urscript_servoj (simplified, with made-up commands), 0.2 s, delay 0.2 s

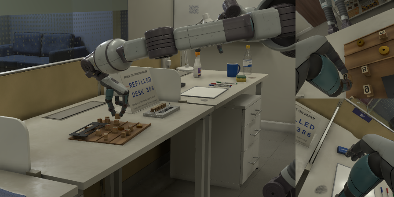R joints 77 55 -34 129 52 -97 51, 648 -248 287, 0 0 -100, 100 0 0, 119, tips 21 -14 152, 30 130 154, 6 130 155. L joints 107 45 -94 58 115 -101 -136, 747 412 53, 1 0 -100, 86 52 1, 3, tips 21 -40 153, 24 -73 155, 9 -54 80. Torso joints 420. Base. Camera -602 2032 555, 58 -79 -20, -81 -59 0
right: servoj([1.3483, 0.9655, -0.6008, 2.2534, 0.9023, -1.6983, 0.8870])
right: rq_move(0)
right: set_thumb([0.021, -0.014, 0.152])
right: set_index([0.030, 0.130, 0.154])
right: set_middle([0.006, 0.130, 0.155])
left: servoj([1.8595, 0.7777, -1.6383, 1.0147, 2.0038, -1.7671, -2.3728])
left: rq_move(249)
left: set_thumb([0.021, -0.040, 0.153])
left: set_index([0.024, -0.073, 0.155])
left: set_middle([0.009, -0.054, 0.080])
set_torso([0.420])
set_base([0.000, 0.000, 0.0000])

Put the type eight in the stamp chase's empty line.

right: servoj([1.3504, 0.9644, -0.6010, 2.2540, 0.9024, -1.7006, 0.8875])
left: servoj([1.8802, 0.8505, -1.6118, 1.1545, 2.1039, -1.6430, -2.0213])
left: rq_move(254)
left: set_thumb([0.023, -0.054, 0.149])
left: set_index([0.026, -0.060, 0.150])
left: set_middle([0.009, -0.055, 0.079])
set_base([0.000, 0.000, -0.0001])
